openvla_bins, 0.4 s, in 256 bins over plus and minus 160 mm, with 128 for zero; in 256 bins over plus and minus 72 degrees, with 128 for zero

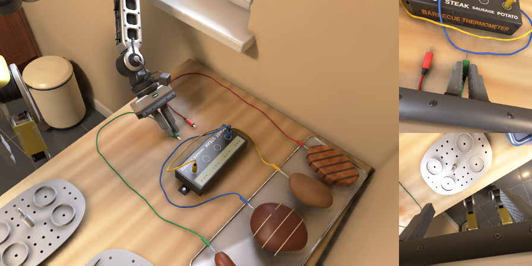R -394 68 558, -6 60 80, -87 36 -34, 110. L -75 -7 881, 50 83 25, -69 55 -47, 11. Base. Camera 718, 6 -60 -80

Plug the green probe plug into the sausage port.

128 128 128 128 128 128 255 129 122 118 127 126 127 0 128 128 128
